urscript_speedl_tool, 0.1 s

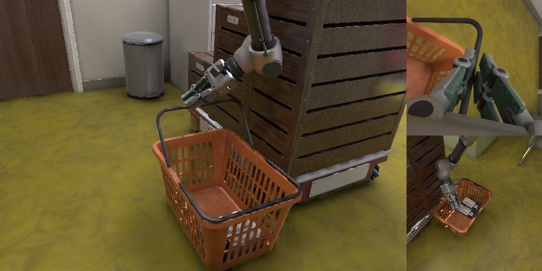R -25 353 891, -76 64 1, -38 -47 80, 10. Camera 742, 1 47 88, 100 -3 0

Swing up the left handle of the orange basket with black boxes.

speedl(in_tool([0.091, -0.092, -0.101, 0.48, 0.06, 0.38]), a=5)
rq_move(224)
